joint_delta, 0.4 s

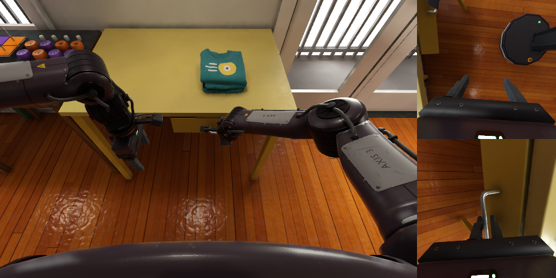R joints 72 8 -123 54 -30 -23 50, 648 -68 694, 56 0 -83, 83 1 56, 16. L joints 103 52 -113 116 -71 4 63, 419 198 902, 0 -7 -100, -100 0 0, 80. Torso joints 721. Base. Head 0 56. Camera 127 1 1419, 55 0 -83, 0 -100 0

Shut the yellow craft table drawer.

R497493500481504507493499 B500500500
